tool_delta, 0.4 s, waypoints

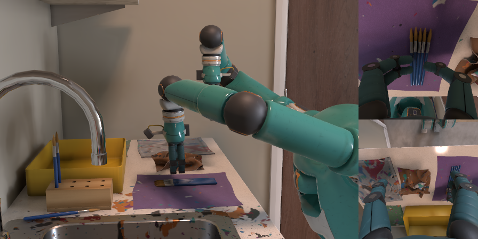R 100 236 1387, 1 100 0, 11 0 -99, 126, tips 0 -75 146, 12 74 147, -12 74 147. L -11 371 1195, 4 100 6, -11 -5 99, 19, tips 0 18 130, 12 -18 131, -12 -17 131. Base. Camera 412, 0 18 98, 100 1 0

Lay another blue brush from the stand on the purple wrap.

L536483463508549493501t500499500i500500500m500500500 B500500500
